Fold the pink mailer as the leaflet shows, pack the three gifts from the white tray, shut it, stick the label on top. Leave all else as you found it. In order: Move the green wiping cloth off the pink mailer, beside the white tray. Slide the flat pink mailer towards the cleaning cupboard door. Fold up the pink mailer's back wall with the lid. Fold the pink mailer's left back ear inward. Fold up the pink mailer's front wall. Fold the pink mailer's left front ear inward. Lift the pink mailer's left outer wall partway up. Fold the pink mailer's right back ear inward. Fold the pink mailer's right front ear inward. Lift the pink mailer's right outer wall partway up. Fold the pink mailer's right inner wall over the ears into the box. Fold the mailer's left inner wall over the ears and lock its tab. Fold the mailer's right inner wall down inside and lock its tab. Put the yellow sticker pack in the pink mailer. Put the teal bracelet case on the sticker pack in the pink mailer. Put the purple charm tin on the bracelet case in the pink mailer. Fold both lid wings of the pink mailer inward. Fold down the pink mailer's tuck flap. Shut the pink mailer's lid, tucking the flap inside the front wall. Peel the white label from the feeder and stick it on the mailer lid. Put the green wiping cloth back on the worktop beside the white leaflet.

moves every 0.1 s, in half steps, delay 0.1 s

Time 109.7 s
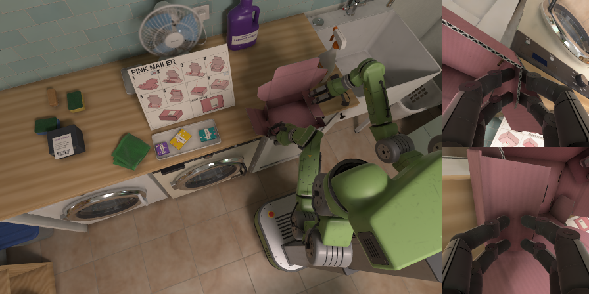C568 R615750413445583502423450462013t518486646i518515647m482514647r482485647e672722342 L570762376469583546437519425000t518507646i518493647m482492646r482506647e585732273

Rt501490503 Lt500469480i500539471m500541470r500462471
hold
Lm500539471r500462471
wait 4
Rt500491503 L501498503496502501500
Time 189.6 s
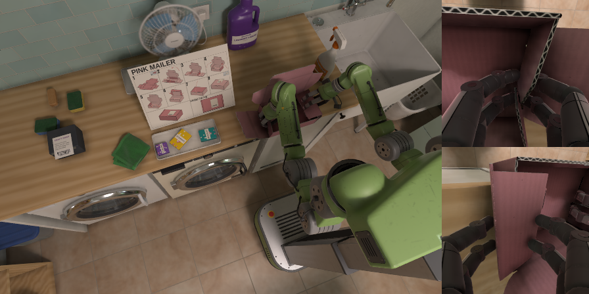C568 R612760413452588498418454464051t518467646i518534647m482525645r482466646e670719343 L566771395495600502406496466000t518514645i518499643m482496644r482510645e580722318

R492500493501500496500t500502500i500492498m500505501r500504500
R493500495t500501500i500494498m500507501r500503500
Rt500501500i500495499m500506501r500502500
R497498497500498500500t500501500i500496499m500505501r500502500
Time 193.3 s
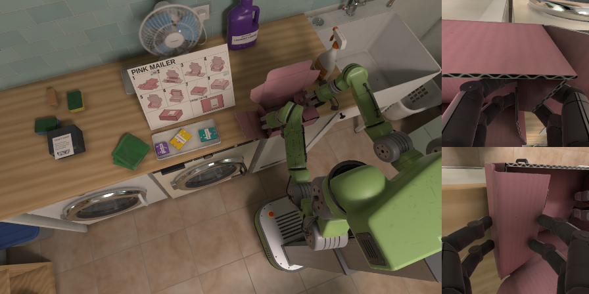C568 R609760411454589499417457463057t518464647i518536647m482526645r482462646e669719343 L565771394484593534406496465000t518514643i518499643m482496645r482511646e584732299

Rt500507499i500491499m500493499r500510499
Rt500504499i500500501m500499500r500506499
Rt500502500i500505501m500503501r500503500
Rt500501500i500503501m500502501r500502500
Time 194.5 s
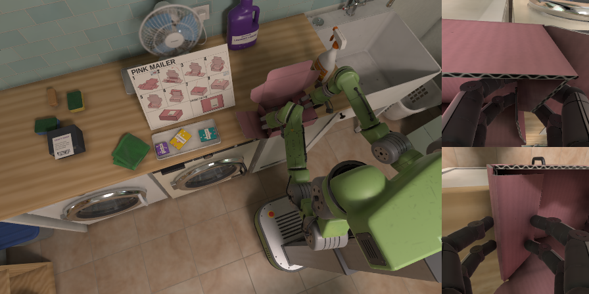C568 R609762410471596507410476465045t518466646i518527645m482520644r482465646e666719341 L565771394484593534406496465000t518514643i518499643m482496645r482511646e584732299

R497510501505502487500m500488496r500515497
R496506501503502491500t500508499i500493499m500494499r500512498
Rt500504500i500502501m500502502r500506499
Rt500502500i500505502m500505502r500503500
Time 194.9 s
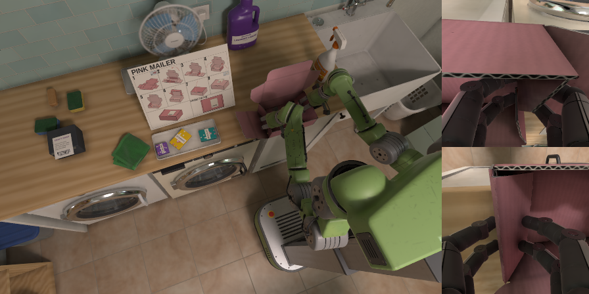C568 R609764410482598512407487466028t518471645i518516644m482511643r482471645e664719341 L566771394483593534406496465000t518514643i518499643m482496645r482511646e584733299

Rt500501500i500506502m500506502r500501500
Rt501500500i500505501r500501500
R496504499i500504501m500503501r500501500
Rt500501500r500501500
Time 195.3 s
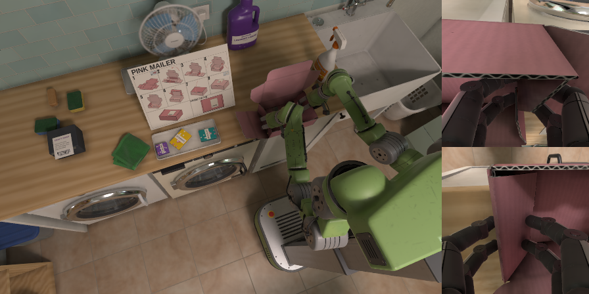C568 R609764410482598512407487466036t518470646i518521645m482516645r482469646e664719341 L565771394483593534406496465000t518514643i518499643m482496645r482511646e584733299

Rt500501500r500501500
Rm500502500
Rt500501500r500501500
R497506501t500501500m500501500r500501500 Lt500496500i500505498m500509495r500489495
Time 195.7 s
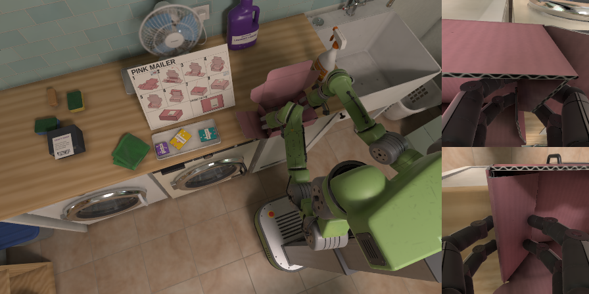C568 R609764410482598512407487466039t519469646i518524646m482518646r482468646e664719341 L565771394484593534406496465000t518514643i518499643m482496645r482511646e584733299

R497508501500502494500t500501500m500499500r500501500 L501524498495500496500i500506498r500488495
R498510499501502490500t500499500i500501500m500499500r500499500 L500526500491500495500m500510495
R500510500503502491500 L502526501488500492500t501496500
R499508502m500501500 L502526501486500493500
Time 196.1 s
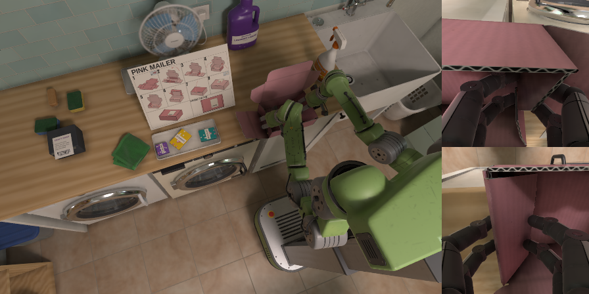C568 R609765410487598513406492466040t519468646i518524646m482518645r482468646e663719342 L565771394485594530406496465000t518514643i518499643m482496644r482511645e584732301

R498504506t500499500i500501500r500499500 L500526500487500493500
R498502506t500498500i500502500m500502500r500498500 L500526500491500495500
Rm500502500
Rm500502500
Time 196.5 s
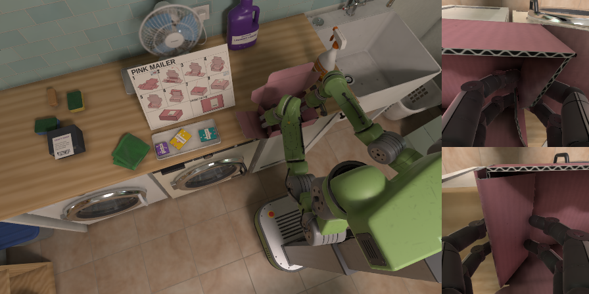C568 R609765410488598514406493467044t519466646i518526646m482519645r482466646e662719342 L565771395487596523406496465000t518514644i518499643m482496644r482510645e583730306

Rt500501500i500501500r500501500
Rt500503500r500502500
hold
Rt500503500m500499500
R496504505
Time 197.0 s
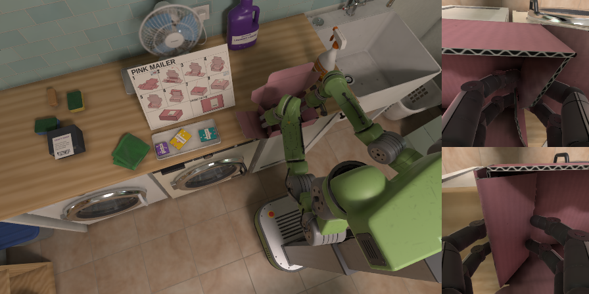C568 R609765410488598514406493467044t519467646i518527646m482521645r482466646e662719342 L565771395487596523406496465000t518514644i518499643m482496644r482510645e583730306

Rt500503500r500502500
hold
R499502504t500503499
Rt500503499
Rt500503499i500499500
Rt500505500i500497500m500497500r500503500
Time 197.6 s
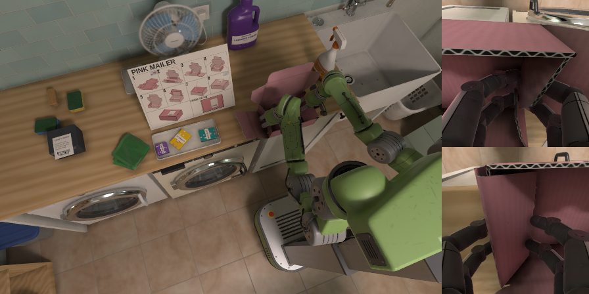C568 R609765411488598514406493467043t519468646i518527646m482521646r482467646e662719342 L565771395487596523406496465000t518514644i518499643m482496644r482510645e583730306

R497506503499500497500m500496500r500504500
R499510504496502492500t500502500i500500501m500500501r500501501
R501514504491502488500t500509498i500489497m500490497r500512498
R501516504488500487500t500515496i500479493m500480492r500522494
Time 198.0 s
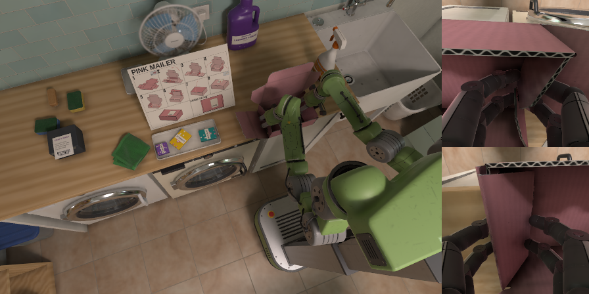C568 R609766411491599512405496468040t519470646i518526646m482520646r482469647e661718343 L565771395487596523406496465000t518514644i518499643m482496644r482510645e583730306

R502514505489500490500t500523492i500469486m500470485r500532487
R503514503i500477489m500475487r500528489
R499514502t500516493i500486493m500482490r500525490
R497512501t500510497i500492497m500488494r500517495
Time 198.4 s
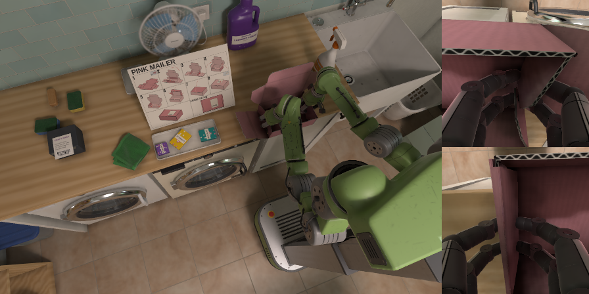C568 R611769412498600507405500468009t519482643i518507640m482506641r482482642e658716347 L566771395487596523406496465000t518514644i518499643m482496644r482510645e583729306

R499512502t500513495i500485493m500482490r500521492
R501510503t500514495i500483491m500480489r500522492
R501510503i500483490m500479488r500522491
R503508503i500483490r500521492
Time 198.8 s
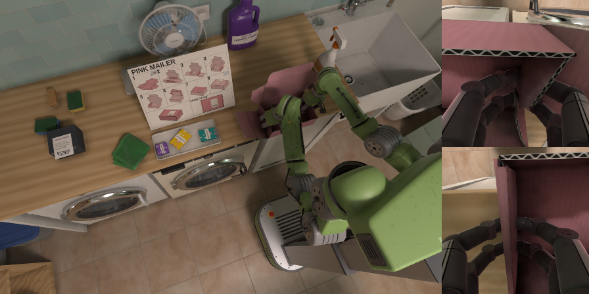C568 R612769412497600507405500468006t519484642i518507640m482506642r482485642e658717347 L565771395487596523406496465000t518514644i518499643m482496644r482510645e583730306

R504506501i500482489r500520492
R505506504t500510495m500479487r500519493
R505506504t500510496r500518493
Ri500481488m500478487
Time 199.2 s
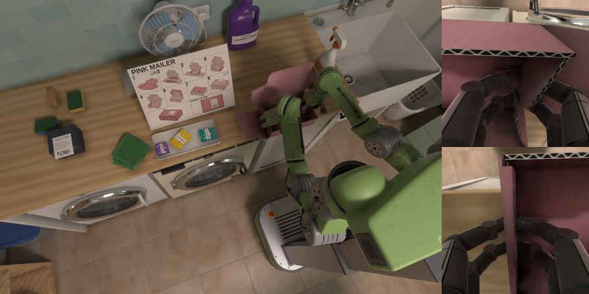C568 R612769412497600507405500468004t519486641i518507640m482507642r482487641e659717347 L565771395488596523406496465000t518514644i518499643m482496644r482510645e583730306

R503504503
Rr500516494
hold
Rt500508496i500480487
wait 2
L501520498
Rt500508497 L501514498
L501508498
Ri500480486 L500504500i500505498m500508497r500492497
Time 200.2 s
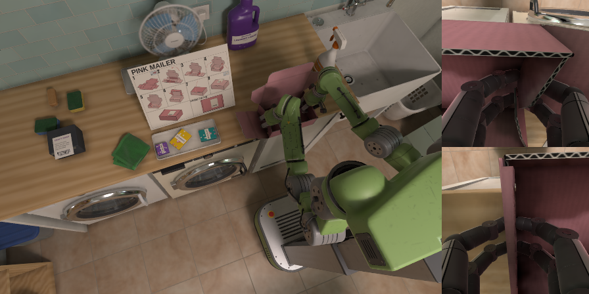C568 R612769413497600507405500468004t519487641i518506640m482506642r482487641e659717347 L565771395488597523406497465000t518514644i518499643m482496644r482510645e583729306

Rr500515495 L500504500t500499500i500502499m500503499r500497499
L501502498t500501500i500500499m500499500r500501500
Ri500480486 L499502497t500502500i500499500r500501500
Li500498500m500498500r500502500
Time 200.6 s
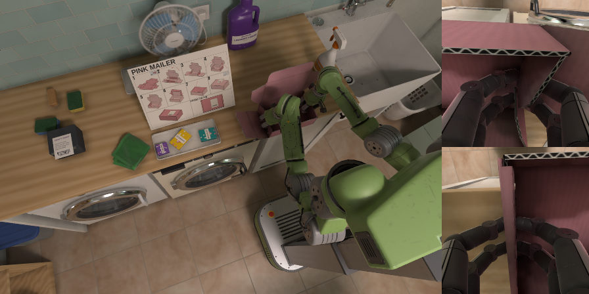C568 R612769413497600507405500468004t519486642i518506640m482506642r482487641e659717347 L565771395488597523406497465001t518514644i518498644m482495645r482511645e583729306

Rm500479487 L499502497t500503500i500498500m500498500r500502500
L499500497t500508500i500491500m500492500r500507500
L499500497t500516502i500477502m500483501r500514501
Ri500479485 L499498497t500517503m500483502r500515501
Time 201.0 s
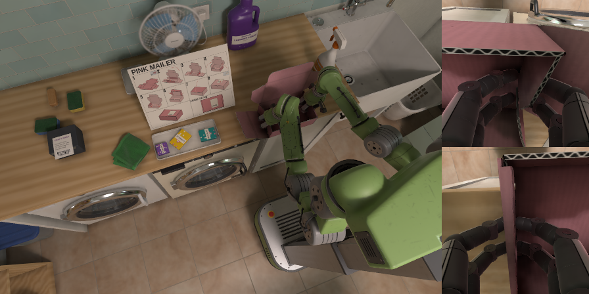C568 R612769413497600507405500468004t519486642i518506640m482506642r482487641e659717347 L565771394489597523406497465007t518518644i518495643m482492645r482515645e583729306

Lt500518503i500482503r500513501
L497498497t501519503i500489502m500493501r500505501
L495484496496500499500t501523501i500490501m500491500r500505500
Rr500515496 L494466498491502495500t501524499i500486500m500486500r500508500
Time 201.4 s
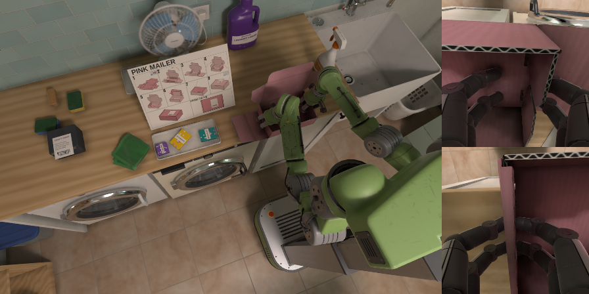C568 R612769413497600507405500468004t519486642i518506640m482506642r482487641e659717347 L565770394489597523406497465044t518533646i518473646m482475647r482530647e583729306

L494454498489502494500t500519498i500486500m500484500r500512500
Ri500479485e499500502 L496450499489502494500t500501500i500490500e491474533
Rr500515495e499510504 L496450499487502493500t499491501
L494450498487502493500t500488501i500499500
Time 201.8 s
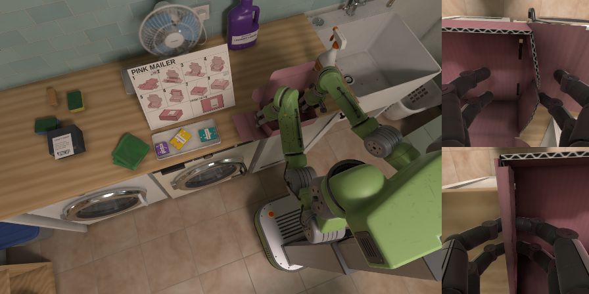C568 R613769413497600507405500468004t519486642i518506640m482506642r482486642e659717347 L563762394493598516406498466082t519556645i518458647m482460647r482541647e581724312

L497454497489502494500t500492501
L499462497491502495500t500496500
L499478497494502498500
Ri500479484
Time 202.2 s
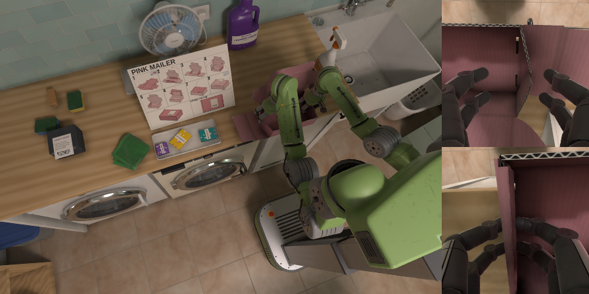C568 R612769413497600507405500468003t519486642i518505640m482506642r482486642e659718347 L563752393497600508405500468071t519544647i518457647m482458647r482543647e579715317

hold
hold
hold
R503504497495500507500t500506498i500482487m500484491r500511497 L506500502501508496500t500503500i500497500m500497500r500503500
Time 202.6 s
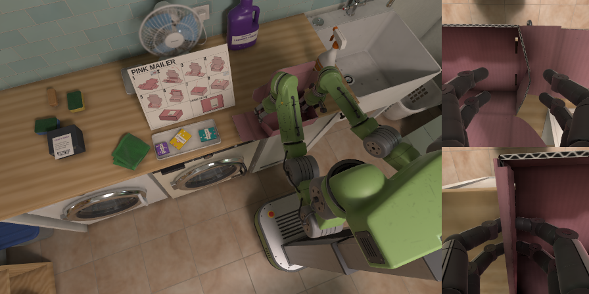C568 R613769413497600507405500468003t519486642i518505639m482506642r482486642e659718347 L562751393497600507405500468070t519543646i518457647m482458647r482543647e579714317

R505504498493500513500t500501500i500488492m500491495r500504500 L511500504503516492500t500508500i500492500m500491500r500509500
R507504498493500521500t500497502i500493496m500495498r500499502 L517498506503522491500t500508500i500491500m500491500
R507504498491500526500t500496502i500498498m500498499r500497502 L523498506504528489500
R509504499489500530500t500496501i500502500m500501500r500496501 L525498507507532487500
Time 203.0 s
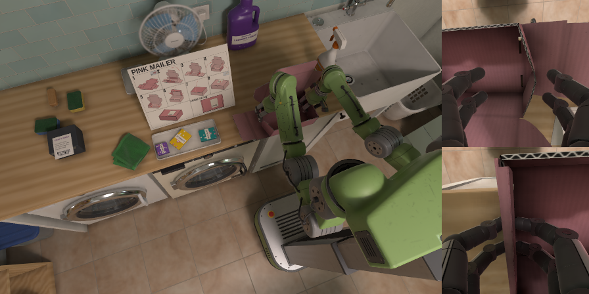C568 R613769413488599504406490468006t519483643i518505639m482506641r482484644e661719346 L564751394503600508402505479083t519550646i518451647m482451647r482549647e579714318

R508504501489500532500i500505502m500503502r500497501 L525498509508532488500
R506502500489502530500t500506500i500497501m500495501r500505500 L525498509508532488500
R506500502491502526500t500506500i500498501m500496501r500508498 L525500509508532488500
R504502499493500521500t500504500i500497501r500507498 L523498508511532487500
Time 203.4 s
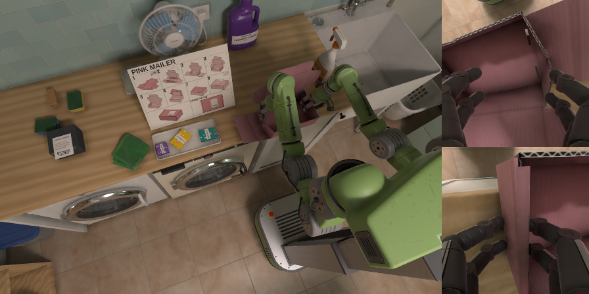C568 R613769413467594496410467470012t519480645i518508641m482509644r482481645e666720346 L570751396514598511401514503087t519551646i518448647m482448647r482551647e578715318

R503502499495500515500t500503500i500497500m500495499 L523498508511532487500
R501502498497500508500i500496499m500494498r500504499 L521500507512532489500
Rt500502500r500503499 L523500508512532489500
L523500506515530488500
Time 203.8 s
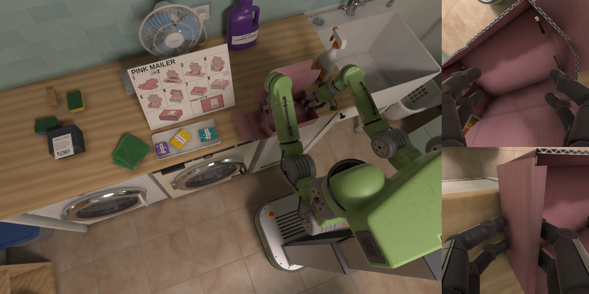C568 R613769413456590492415456472010t519482645i518508642m482508645r482484645e668721346 L575751399526595514407521529087t519551646i518448647m482448647r482551647e577717319

Ri500497499m500495498 L523500508515530488500
L523500508515530488500
L523498508517530489500
L523498508519528490500
